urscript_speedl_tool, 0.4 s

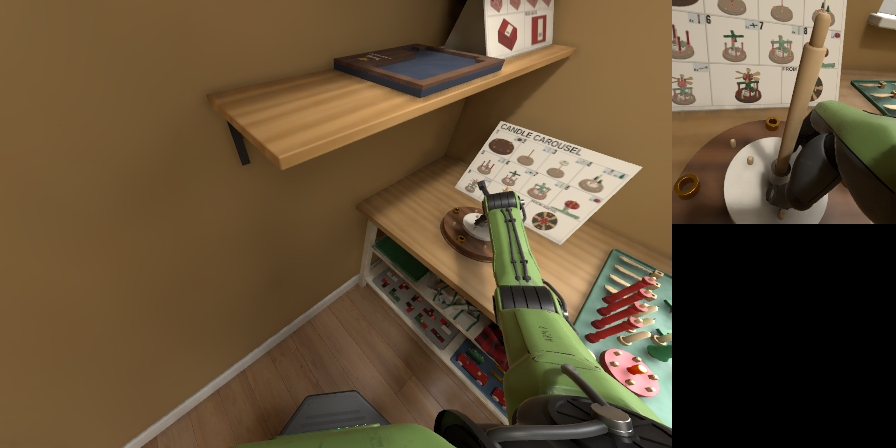R 522 572 538, -6 92 39, 99 1 13, 21, tips 15 22 125, 15 72 126, 6 44 71, -10 40 64. Base. Camera 642, 0 73 68, 100 0 0

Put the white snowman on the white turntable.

speedl(in_tool([0.042, 0.000, -0.098, -0.04, 0.00, 0.07]), a=5)
rq_move(199)
set_thumb([0.000, 0.000, 0.000])
set_index([0.000, 0.000, 0.000])
set_middle([0.000, 0.000, 0.003])
set_ring([0.000, 0.000, 0.003])
set_base([0.000, 0.000, 0.000])
